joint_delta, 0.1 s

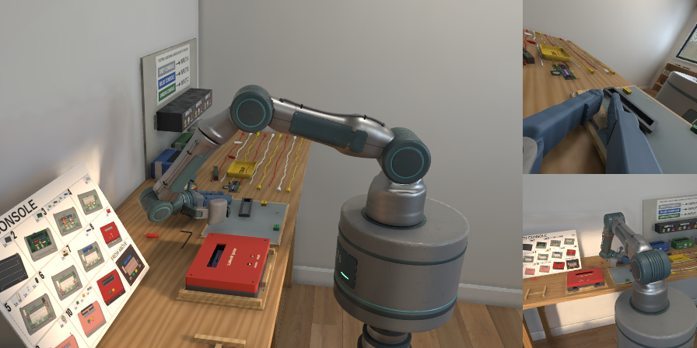R joints 14 69 74 -44 106 -25, 449 -271 29, -86 -47 -19, -48 88 2, 12. Torso joints 130. Base. Camera 680 1176 660, -21 -91 -35, -98 21 4

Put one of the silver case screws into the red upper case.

R501506496500499501500 B500500500
